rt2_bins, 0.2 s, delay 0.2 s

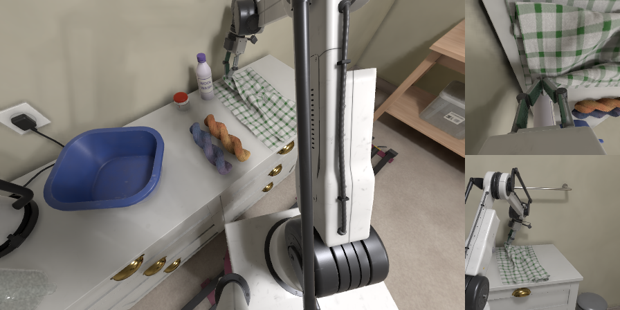R 764 52 885, -16 28 -95, -86 -51 0, 3. Camera 46 186 1386, 51 -11 -86, -21 -98 0

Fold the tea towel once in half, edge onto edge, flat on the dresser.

0 127 137 124 130 129 126 253
